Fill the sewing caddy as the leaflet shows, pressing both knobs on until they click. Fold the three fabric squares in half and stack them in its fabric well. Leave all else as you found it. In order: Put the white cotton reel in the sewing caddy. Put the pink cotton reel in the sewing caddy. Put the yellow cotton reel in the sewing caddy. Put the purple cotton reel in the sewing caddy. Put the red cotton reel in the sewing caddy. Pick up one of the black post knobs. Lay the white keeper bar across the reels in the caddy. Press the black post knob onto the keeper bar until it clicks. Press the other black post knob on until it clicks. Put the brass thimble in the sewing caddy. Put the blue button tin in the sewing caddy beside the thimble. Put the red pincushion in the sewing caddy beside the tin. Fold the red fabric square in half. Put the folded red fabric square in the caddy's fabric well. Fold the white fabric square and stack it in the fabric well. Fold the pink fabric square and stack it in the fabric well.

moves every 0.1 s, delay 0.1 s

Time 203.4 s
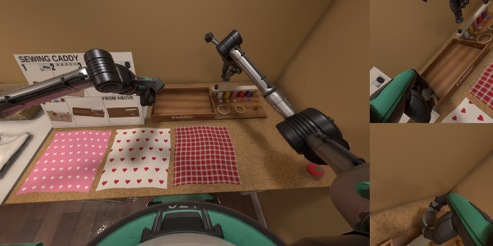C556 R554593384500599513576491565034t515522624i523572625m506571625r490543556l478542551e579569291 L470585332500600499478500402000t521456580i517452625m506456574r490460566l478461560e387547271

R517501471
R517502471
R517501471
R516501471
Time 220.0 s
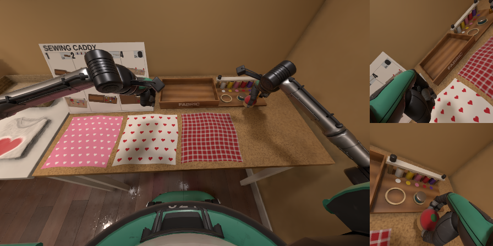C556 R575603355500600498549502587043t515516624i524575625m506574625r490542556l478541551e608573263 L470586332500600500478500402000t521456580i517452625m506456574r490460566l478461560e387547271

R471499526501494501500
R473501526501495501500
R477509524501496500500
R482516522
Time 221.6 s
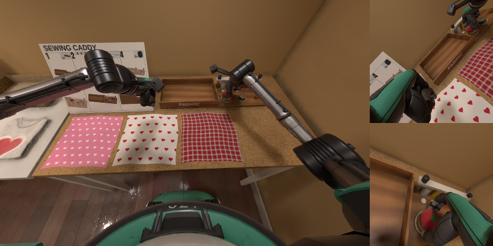C556 R557613374500600499540501592043t515516624i524575625m506574625r490542556l478541551e590578279 L470586332500600499478500402000t521456580i517452625m506456574r490460566l478461560e387547271

R500504500
R500504500
R500503500
R500503499
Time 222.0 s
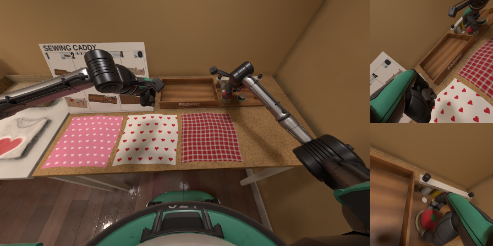C556 R557615374500600499540501592043t515516624i524575625m506574625r490542556l478541551e590578278 L470586332500600500478500402000t521456580i517452625m506456574r490460566l478461560e387547271

R499502499
R500501500
hold
R500500500
hold
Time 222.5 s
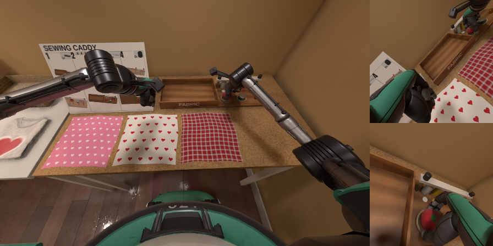C556 R557616374500600500540500592043t515516624i524574625m506574625r490542556l478541551e590578278 L470586332500600500478500402000t521456580i517452625m506456574r490460566l478461560e387547271

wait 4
Rt502511499i499494499r500501500
Rt501505500i499497500m500497500
Rt499500500i500501500m500501500r500499500
Rt499499500r500499500
R499500499t500499500i500502500m500502500
Rt500498500i500502500m500502500
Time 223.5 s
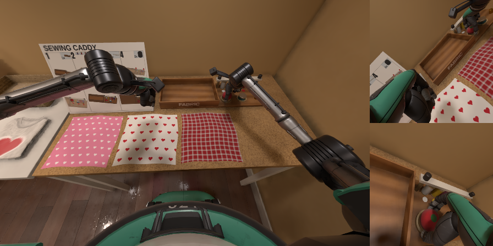C556 R557616374500600499540501592046t515514624i524576625m506575625r490542556l478541551e590578278 L470586332500600500478500402000t521456580i517452625m506456574r490460566l478461560e387547271

Rt500497500i500503500m500504500
Rt500494500i500507500m500509500r500498502l501498502
Rt500496500i500507500m500507500r500499506l500498505
Rr500500505l500499504
Rr500500504l500500503
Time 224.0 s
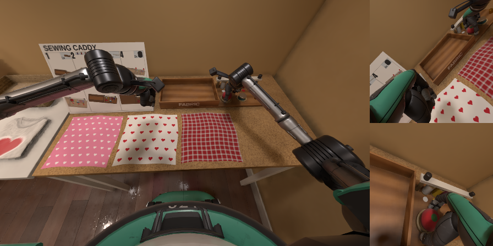C556 R557616374500600499540501592058t515510624i524583625m506583625r490540559l479540553e590578278 L470586332500600500478500402000t521456580i517452625m506456574r490460566l478461560e387547271

Rl500501503
Rr500500502
Rr500500502l500500502
Rr500500502
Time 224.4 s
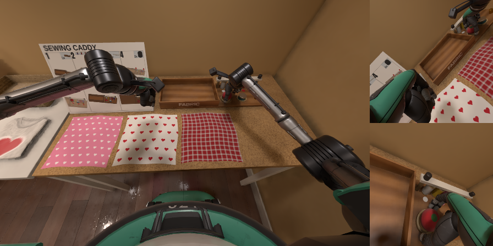C556 R557616374500600499540501592060t515509624i524584625m506584625r490541563l478540558e590578278 L470586332500600500478500402000t521456580i517452625m506456574r490460566l478461560e387547271

Rr500500502
Rr500500502l501500501 Lt500500503i499496501m500500501
Lt499503520i499481504m500499513
Lt496522539i502461504m499489534
Rl500499501 Lt495545539i503453500m499459547
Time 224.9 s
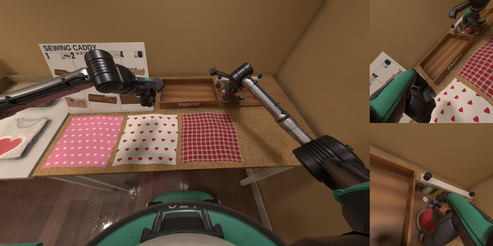C556 R557616374500600499540501592060t515509624i524584625m506584625r490541566l479540559e590578278 L470586332500600500478500402000t521456593i516441627m506456583r490460566l478461560e387547271

Lt496549523i505464496m501445535l501500500
Li506479495m502451515
Lt499517498m502473502
Lt499507498
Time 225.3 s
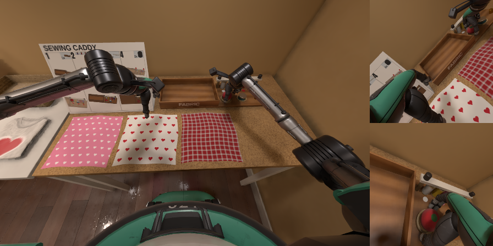C556 R557616374500600499540501592060t515509624i524584625m506584625r490541566l479539560e590578278 L470586332500600499478500402092t516507625i522400626m506400626r490460566l478461560e387547271

hold
hold
R501493500
R501482500
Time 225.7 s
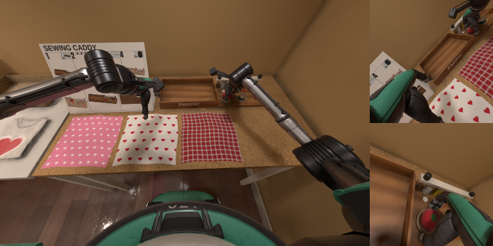C556 R557615374500600499540501592060t515509624i524584625m506584625r490541566l479539560e590578278 L470586332500600500478500402096t515512623i524399626m507394626r490460566l479461560e387547271

R501474501
R501473501
R501480500
hold
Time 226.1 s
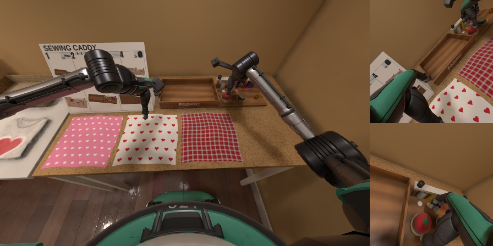C556 R557605375500600500540500592060t515509624i524584625m506584625r490541566l479539560e590576280 L470586332500600500478500402096t515512623i524399626m507394626r490460566l479461560e387547271

hold
hold
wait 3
R499494499t500503500i500497500m500497500 L504502498t500493502i500500499m500502500
R499489497500499500500t500505500i500495500m500495500 L508505497500499500500t500487502i500505500m500508500
